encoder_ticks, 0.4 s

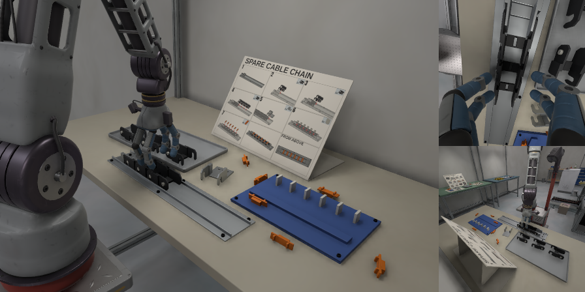R joints -24 15 133 -2 31 13, 645 150 907, 1 -1 -100, 98 21 1, 66, tips 18 -41 146, 18 41 146, -18 41 146, -18 -41 146. Torso joints 378. Base. Camera 154 -574 1341, 64 64 -42, 71 -70 3
1779,2222,3562,2030,2406,2191,66,18,-41,146,18,41,146,-18,41,146,-18,-41,146,378,0,0,2048

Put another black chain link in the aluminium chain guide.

1709,2269,3472,2035,2450,1814,66,18,-41,146,18,42,146,-18,41,146,-18,-41,146,378,0,0,2048
